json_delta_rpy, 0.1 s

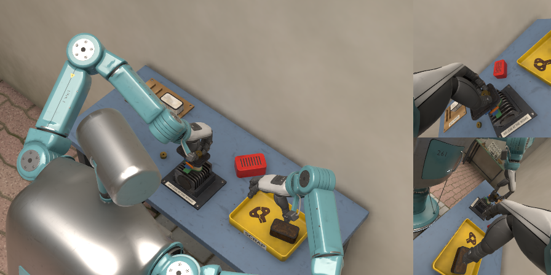R 439 -228 183, 0 1 -100, -1 100 1, 96, tips 15 -11 123, 21 104 124, 4 104 125. L 457 30 164, 0 0 -100, -100 2 0, 12, tips 16 -31 124, 21 -59 125, 4 -58 125. Base. Camera -411 -739 1680, 48 41 -78, 66 -75 1

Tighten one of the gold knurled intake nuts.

{"left": {"position": {"x": -0.6, "y": -0.2, "z": -0.1}, "rotation": {"roll": 0.0, "pitch": -0.1, "yaw": -12.1}, "grip": 0.00}}
